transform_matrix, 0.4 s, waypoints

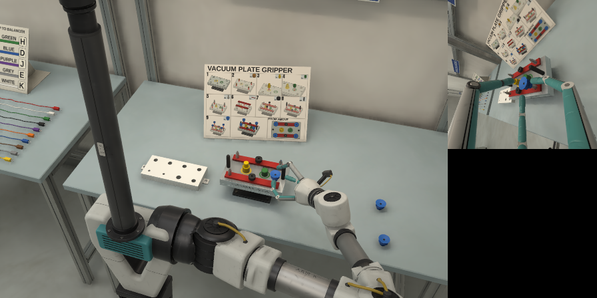R 481 -278 164, 65 64 -42, -31 -28 -91, 43, tips 0 -28 199, 24 14 199, -24 14 200. Base. Camera -538 -441 1246, 69 24 -68, 31 -95 -2
matrix: 0.693 -0.315 0.649 0.481 -0.721 -0.276 0.636 -0.278 -0.021 -0.908 -0.418 0.164; gripper: 0.043; thumb: 0.000 -0.028 0.199; index: 0.024 0.014 0.199; middle: -0.024 0.014 0.200
base: 0.000 0.000 0.000

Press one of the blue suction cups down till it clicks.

matrix: 0.693 -0.488 0.531 0.486 -0.721 -0.444 0.532 -0.271 -0.024 -0.751 -0.660 0.178; gripper: 0.030; thumb: 0.000 -0.020 0.200; index: 0.017 0.010 0.200; middle: -0.017 0.010 0.200
